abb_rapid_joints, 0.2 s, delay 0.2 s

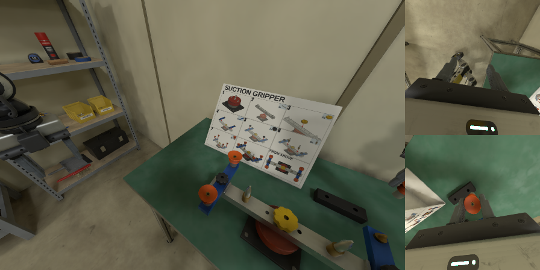R joints 93 91 -84 106 -88 98 -112, 348 -464 157, 1 0 -100, -79 -61 0, 32. L joints 113 90 -101 117 -85 101 -98, 330 411 173, 0 0 -100, 82 -57 0, 68. Torso joints 417. Base. Head 5 38. Camera 126 8 453, 79 7 -61, 9 -100 0
T_ROB_R: MoveAbsJ [92.6,90.6,-84.0,105.9,-87.9,97.8,-112.0], vmax, fine, tool0;
T_ROB_R: g_MoveTo 31.6;
T_ROB_L: MoveAbsJ [113.0,90.3,-100.6,116.5,-84.7,101.1,-98.2], vmax, fine, tool0;
T_ROB_L: g_MoveTo 68.1;
Set_torso [417.0];
Set_base [0.0,0.0,0.0];
Set_head [5.4,37.6];

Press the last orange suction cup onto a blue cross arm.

T_ROB_R: MoveAbsJ [95.6,96.9,-77.8,127.2,-79.3,104.3,-95.8], vmax, fine, tool0;
T_ROB_R: g_MoveTo 28.2;
